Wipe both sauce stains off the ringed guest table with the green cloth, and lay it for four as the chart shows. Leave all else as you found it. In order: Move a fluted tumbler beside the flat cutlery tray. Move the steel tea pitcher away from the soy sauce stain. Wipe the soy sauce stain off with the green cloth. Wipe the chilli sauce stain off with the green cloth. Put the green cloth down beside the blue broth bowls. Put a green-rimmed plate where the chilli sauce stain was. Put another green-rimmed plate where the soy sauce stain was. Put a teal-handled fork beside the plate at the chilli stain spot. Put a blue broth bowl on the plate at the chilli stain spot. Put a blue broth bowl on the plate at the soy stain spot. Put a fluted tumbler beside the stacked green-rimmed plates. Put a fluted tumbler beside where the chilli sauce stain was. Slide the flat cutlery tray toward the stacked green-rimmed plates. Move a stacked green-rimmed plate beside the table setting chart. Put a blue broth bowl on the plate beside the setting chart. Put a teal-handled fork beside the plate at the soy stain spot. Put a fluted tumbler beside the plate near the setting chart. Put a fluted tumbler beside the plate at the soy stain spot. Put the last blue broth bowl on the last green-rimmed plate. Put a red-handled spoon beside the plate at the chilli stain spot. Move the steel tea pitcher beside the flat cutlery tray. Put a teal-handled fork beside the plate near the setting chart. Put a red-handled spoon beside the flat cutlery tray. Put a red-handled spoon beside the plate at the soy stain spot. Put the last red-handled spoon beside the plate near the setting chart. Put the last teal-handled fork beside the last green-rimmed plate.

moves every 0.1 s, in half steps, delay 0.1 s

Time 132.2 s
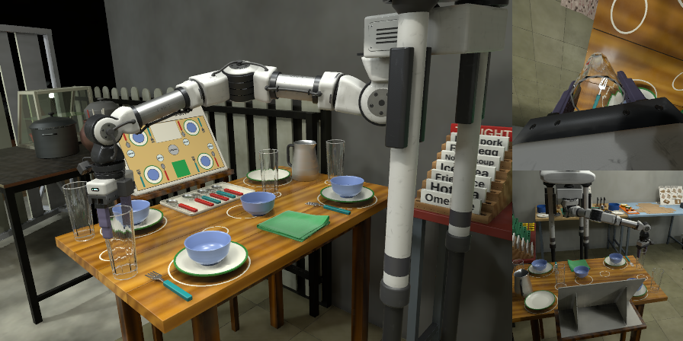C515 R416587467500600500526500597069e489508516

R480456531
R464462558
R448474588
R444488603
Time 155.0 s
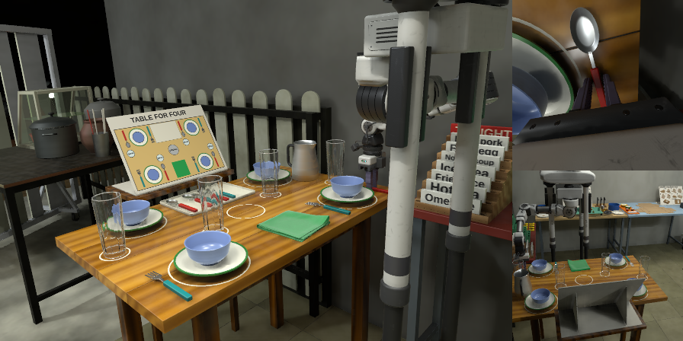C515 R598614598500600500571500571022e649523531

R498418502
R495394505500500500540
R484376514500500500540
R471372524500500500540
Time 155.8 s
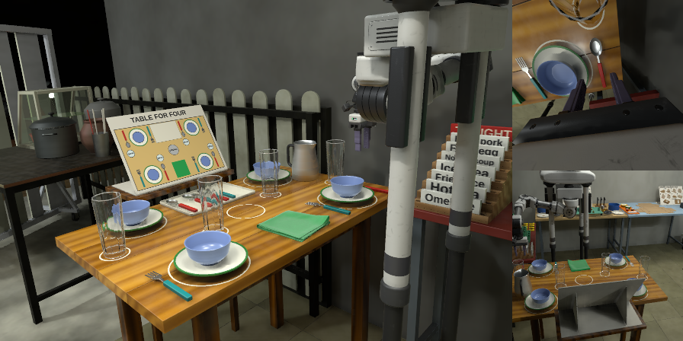C515 R589576606500600500571500571051e644503536

R401460587500500500540
R397474589500500500540
R396490591500500500530
R396500591
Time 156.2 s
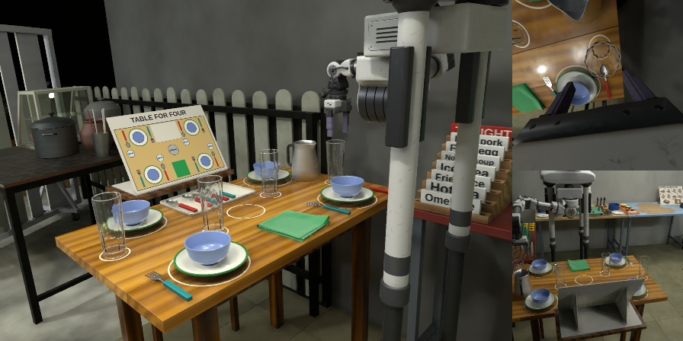C515 R570566623500600499571501571094e626501553

R401510587
R410518579
R434526560
R459530538
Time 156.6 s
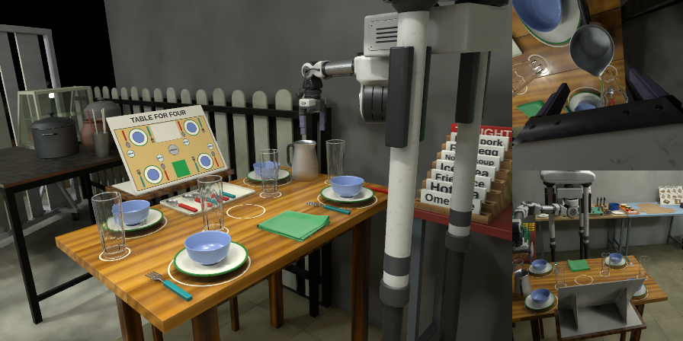C515 R549567641500600499571501571110e601505567

R484522518
hold
hold
hold
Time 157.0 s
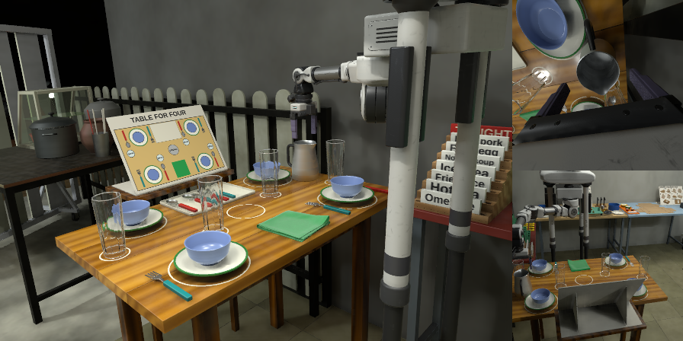C515 R544571646500600499571500571110e593509570

hold
R500514502
R501530504
R501548504
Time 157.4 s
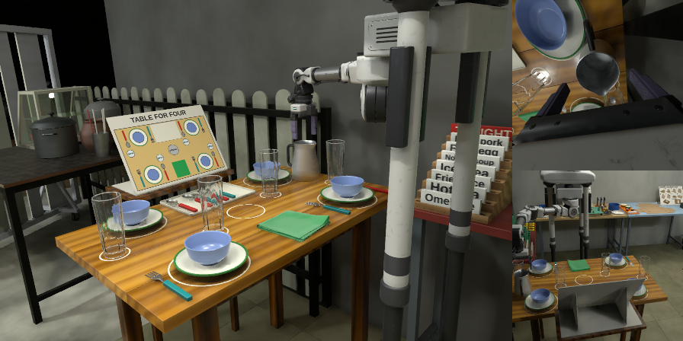C515 R544573646500600500571500571110e593509570

R500554502
R500552500
R500542500
R500528500
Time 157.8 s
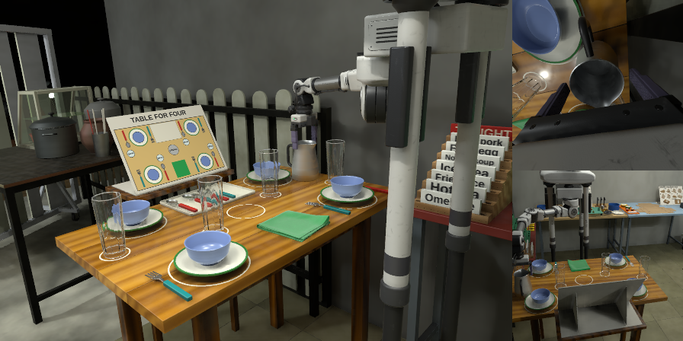C515 R544583646500600499571500571110e593514571

R500516500
R500506500
hold
hold
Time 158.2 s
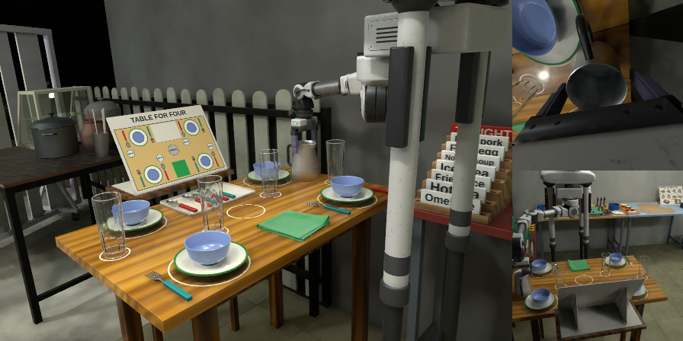C515 R544586646500600500571500571110e592516571

R500500500500500500462
hold
hold
hold
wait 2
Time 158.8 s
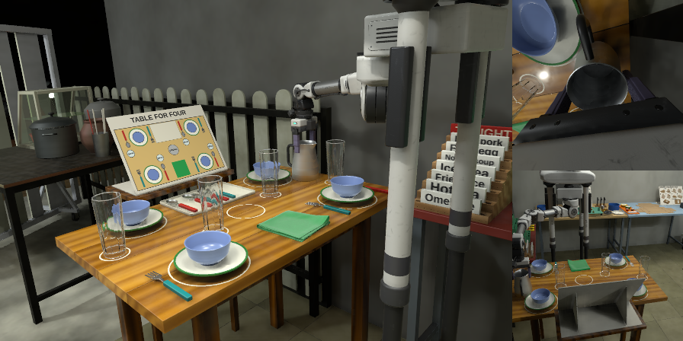C515 R544586646500600500571500571085e592516571

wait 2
R500478500
R496454499
R481416497502496502500
R462394491502492502500
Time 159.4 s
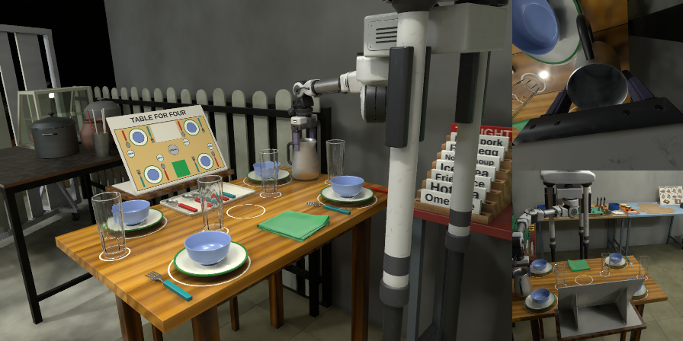C515 R544582646500600499571500571085e593514571

R431394483500486500500
R404414475500482500500
R380444464500480500500
R373464459500478500500
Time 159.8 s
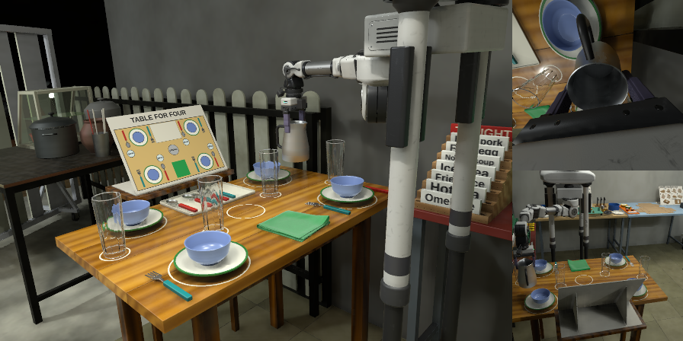C515 R531563643500600500564500577085e586505571

R368482450500476500500
R369494446500474502500
R374506435500472502500
R380514426500472500500
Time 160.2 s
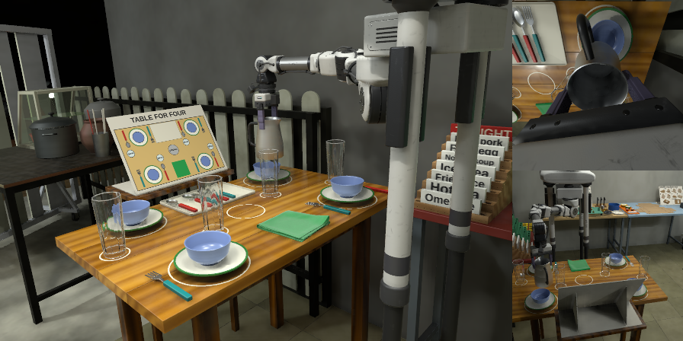C515 R505559634500600500551500586085e571503571

R392520410500472500500
R409526398500472500500
R433530384500472502500
R454532373500472502500
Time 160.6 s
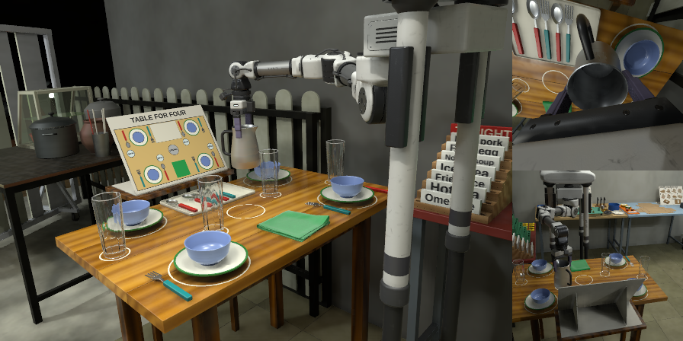C515 R483563616500600500532500595085e561504571

R481532365500474500500
R501532363500476500500
R519532364498478500500
R532532368498478500500
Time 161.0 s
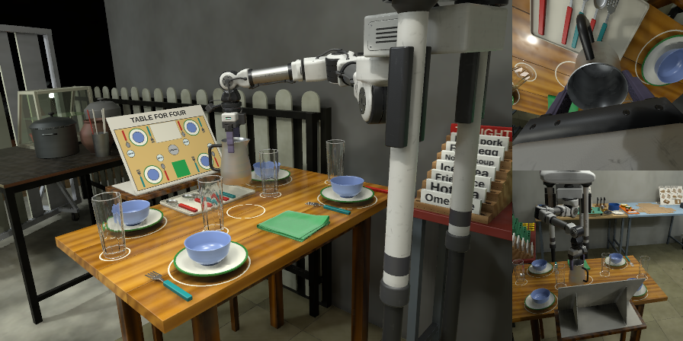C515 R477571590500600501514499599085e566504571

R538534380498482500500e539512503
R536538396500486500500e529514502
R527544434
R514546468
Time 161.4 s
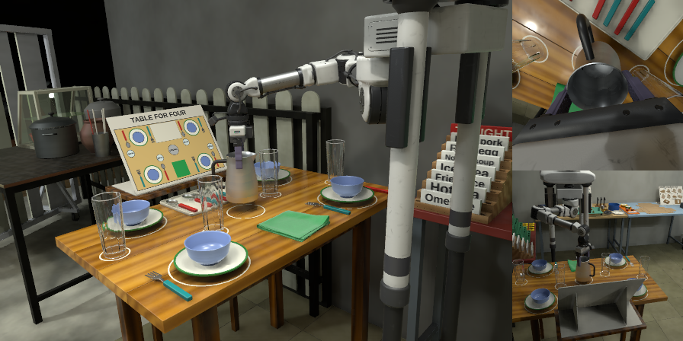C515 R484578565499600501501499600085e573506572

R505536493
R500522500498500500518
hold
R502500500
